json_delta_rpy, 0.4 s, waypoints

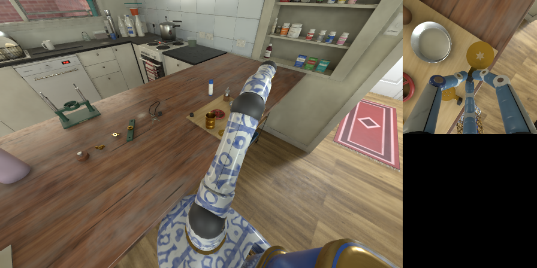R 250 -627 84, 14 -29 -95, -99 -4 -13, 11, tips 0 -13 146, 13 7 146, -11 6 146. Base. Head -46 46. Camera -4 92 556, 48 -50 -72, -72 -69 0

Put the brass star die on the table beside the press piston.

{"arm": {"position": {"x": 8.8, "y": 8.0, "z": 13.3}, "rotation": {"roll": 0.0, "pitch": 0.0, "yaw": 0.5}, "grip": 0.00, "thumb": {"thumb_x": 0.0, "thumb_y": 8.3, "thumb_z": -3.7}, "index": {"index_x": -13.4, "index_y": -7.5, "index_z": -7.5}, "middle": {"middle_x": 13.2, "middle_y": -6.8, "middle_z": -7.4}}, "base": {"forward": 0.1, "left": 0.5, "turn_left": 0.0}, "head": {"pan": 0.2, "tilt": 0.0}}
